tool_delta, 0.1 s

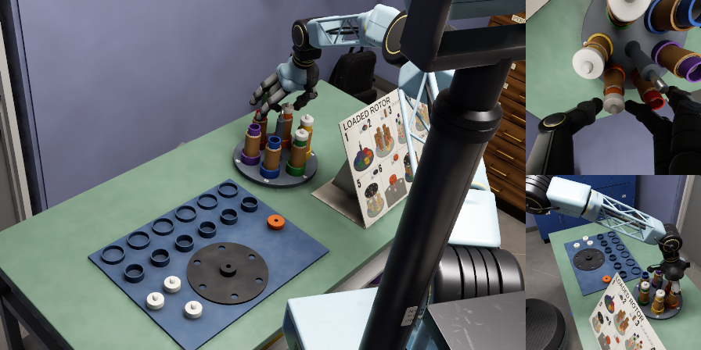R 176 989 1576, -9 96 26, -95 -1 -31, 35, tips 0 -29 175, 30 95 176, 0 29 178, -30 95 176. Camera 2007, 6 62 78, 99 -10 0

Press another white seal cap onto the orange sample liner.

R495501476500500500501t500497499i500501500m500502499r500501500
